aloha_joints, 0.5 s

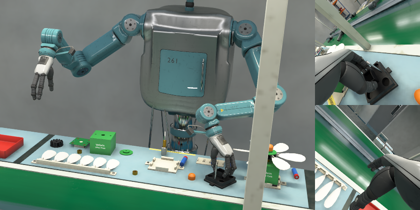R joints 15 49 21 110 52 -91 2, 448 -473 272, 0 0 -100, 100 0 0, 96, tips 15 -12 123, 21 106 124, 4 106 125. L joints 41 32 -70 100 11 -103 117, 436 223 42, 0 0 -100, -54 -84 0, 29, tips 16 -24 124, 21 -68 125, 4 -68 125. Torso joints 348. Base. Camera 2046 339 810, -93 -21 -31, -24 97 5
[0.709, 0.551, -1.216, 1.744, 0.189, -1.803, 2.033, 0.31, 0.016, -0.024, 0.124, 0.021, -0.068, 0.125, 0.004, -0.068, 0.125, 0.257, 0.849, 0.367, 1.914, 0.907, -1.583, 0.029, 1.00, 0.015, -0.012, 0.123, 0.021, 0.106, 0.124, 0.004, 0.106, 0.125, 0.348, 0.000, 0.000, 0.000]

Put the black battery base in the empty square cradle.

[0.770, 0.531, -1.256, 1.906, 0.211, -1.906, 1.952, 0.15, 0.018, -0.049, 0.116, 0.020, -0.051, 0.119, 0.004, -0.060, 0.122, 0.256, 0.848, 0.368, 1.913, 0.906, -1.582, 0.028, 1.00, 0.015, -0.012, 0.123, 0.021, 0.106, 0.124, 0.004, 0.106, 0.125, 0.348, 0.000, 0.000, 0.000]
